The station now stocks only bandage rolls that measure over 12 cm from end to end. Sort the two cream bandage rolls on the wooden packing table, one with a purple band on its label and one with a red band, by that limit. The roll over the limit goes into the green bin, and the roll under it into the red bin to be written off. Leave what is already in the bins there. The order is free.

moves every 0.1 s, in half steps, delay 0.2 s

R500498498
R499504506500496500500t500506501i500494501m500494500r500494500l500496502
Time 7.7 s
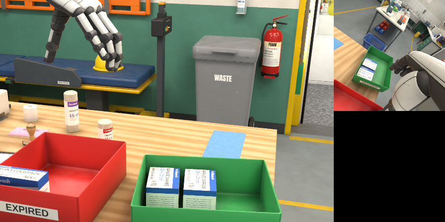C519 R453553497500600500596500473136t521485675i530648677m506649678r482650673l460647646e369510413

R499512518500490500500t500511501i500489501m500488500r500488500l500492504
R500524535500482500500t500511501i500488501m500488500r500488500
R500532551500474500500t500512500i500489500m500488500r500488500
R500540563502468500500t500512500i500489500m500488500r500488500l501497502
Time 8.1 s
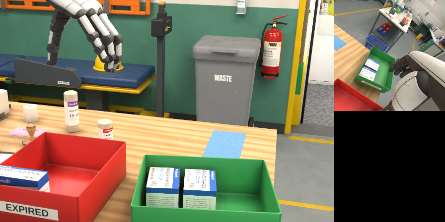C519 R453555500500600500598500478125t521493677i530639678m506640678r482640673l460641649e370510414

R499544571502464500500t500512500i500490500m500488500r500488500l501496502
R498546575502462500500t500512500i500489500m500488500r500488500l500496502
R498548577502462500500t500511500i500489500m500489500r500489500l500494503
R500548577504462499500t500503500i500499500m500499500r500496500l500491503
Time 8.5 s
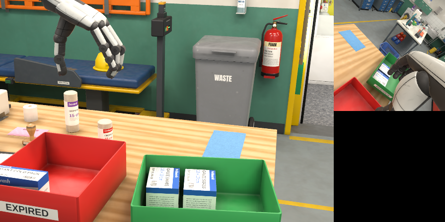C519 R453564515500600499600500503095t521508677i530625678m506625678r482625673l461636651e372510418

R500546575504464499500t501514499i500494499m500496499r500497500l501487503
R500546575504464499500t500502500i500497500m500497500l500501500
R500548577504462499500t500508500i500495500l499502499
R500546575504462499500t499496500i500500501l499498499
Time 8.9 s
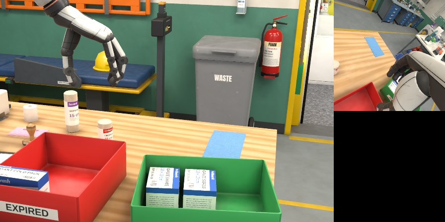C519 R453575532500600498595501531075t522521676i530616678m506617677r482617673l462620657e376511425

R500546575504462499500i500501500l499498499
R502546575506462499500i500501500l499499499
R502548577506462501500l499500499
R502546575504464501500l500498500
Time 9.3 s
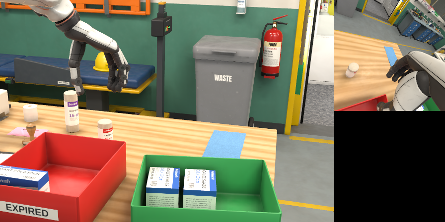C519 R453585549500600498582501557075t521519676i530615678m506615678r482616673l461620656e380513435

R500546577504464499500
R500548577504462499500
R500548577504462501500
R502544573504464501500
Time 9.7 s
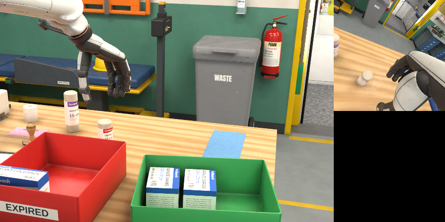C519 R454596567500600498562501578076t521518676i530615678m506615678r482616673l461619655e387518446

R501542569504466499500
R501536559504474499500
R500530551504484501500
R500522536504492501500
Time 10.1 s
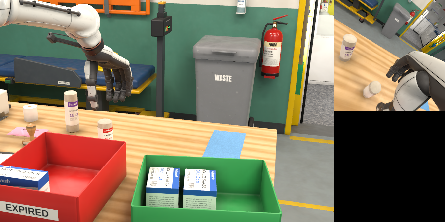C519 R454606582500600498539501592076t521518676i530615678m506615678r482616673l461619655e395526460

R500514524
R500506512
hold
hold
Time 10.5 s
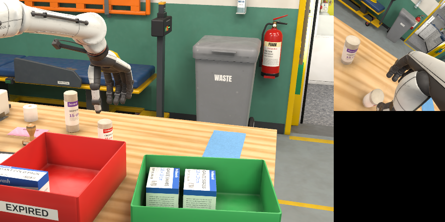C519 R454610590500600499534501594076t521518676i530615678m506615678r482616673l461619655e398533467

R500498498
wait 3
R499496496
hold
hold
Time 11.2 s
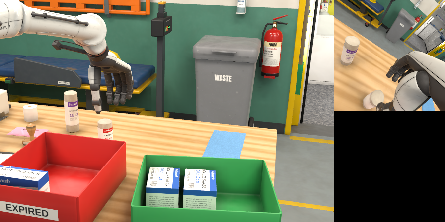C519 R454610590500600500534500594076t521518676i530615678m506615678r482616673l461619655e398533467

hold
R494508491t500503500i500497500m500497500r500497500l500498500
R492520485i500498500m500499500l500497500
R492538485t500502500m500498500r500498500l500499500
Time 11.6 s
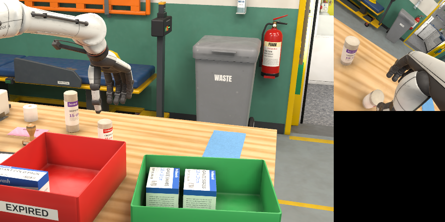C519 R454610590500600500534500594076t521518676i530615678m506615678r482616673l461619655e398533467

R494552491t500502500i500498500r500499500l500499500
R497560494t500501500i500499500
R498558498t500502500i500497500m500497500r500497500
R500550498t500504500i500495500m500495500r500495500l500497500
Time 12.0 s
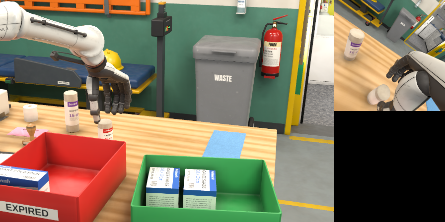C519 R453620588500600500534500594070t521521676i530612678m506613678r482614673l461616655e398532466

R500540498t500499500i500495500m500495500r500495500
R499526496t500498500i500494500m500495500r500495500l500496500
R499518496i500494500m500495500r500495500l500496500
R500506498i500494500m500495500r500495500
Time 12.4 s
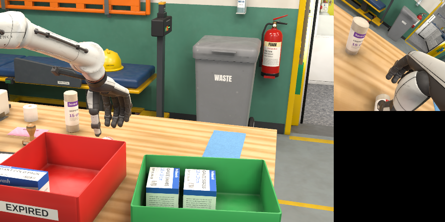C519 R453630588500600500534500594064t521522676i530607678m506607678r482608673l461613655e399534468

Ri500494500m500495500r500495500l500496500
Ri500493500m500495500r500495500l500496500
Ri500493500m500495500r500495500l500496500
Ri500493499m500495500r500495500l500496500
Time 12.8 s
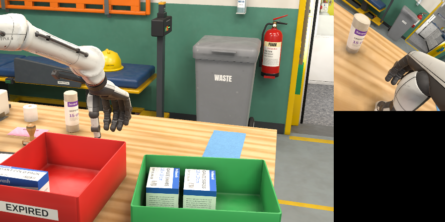C519 R453632588500600500534500594058t521521676i530599678m506601678r482602673l461608655e399535469

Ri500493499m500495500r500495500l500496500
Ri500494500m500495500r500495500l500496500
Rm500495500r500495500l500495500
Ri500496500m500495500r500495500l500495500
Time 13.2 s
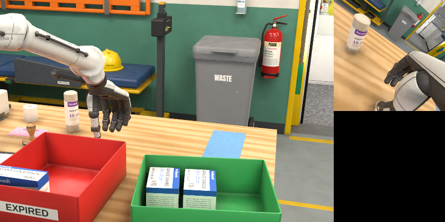C519 R452632588500600500534500594050t521521676i530590678m506594678r482595673l461603655e399535469

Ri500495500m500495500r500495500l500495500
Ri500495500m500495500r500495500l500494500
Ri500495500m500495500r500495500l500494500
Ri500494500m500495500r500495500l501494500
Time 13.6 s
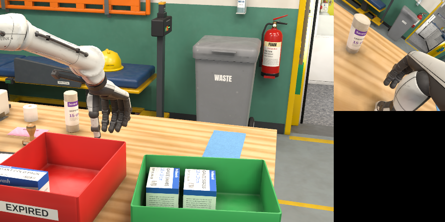C519 R452632588500600500534500594044t521521676i530584678m506588678r482589673l460597655e399535469

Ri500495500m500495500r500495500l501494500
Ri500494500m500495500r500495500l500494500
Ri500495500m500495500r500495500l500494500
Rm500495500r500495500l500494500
